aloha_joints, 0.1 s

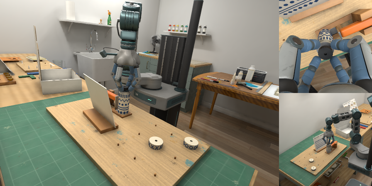R joints 25 -69 -3 112 0 70 -154, 430 140 155, 0 0 -100, -96 -30 0, 38, tips 0 -29 158, 28 0 158, 0 28 158, -28 0 157. Torso joints 557. Base. Camera 889 626 374, -71 -61 -34, -68 73 10
[0.442, -1.211, -0.046, 1.960, 0.007, 1.230, -2.680, 0.24, 0.000, -0.029, 0.158, 0.028, 0.000, 0.158, 0.000, 0.028, 0.158, -0.028, 0.000, 0.157, 0.557, 0.000, 0.000, 0.000]

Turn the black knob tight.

[0.437, -1.205, -0.048, 1.963, 0.007, 1.229, -2.628, 0.18, 0.000, -0.023, 0.158, 0.023, 0.000, 0.158, 0.000, 0.023, 0.158, -0.023, 0.000, 0.157, 0.557, 0.000, 0.000, 0.000]
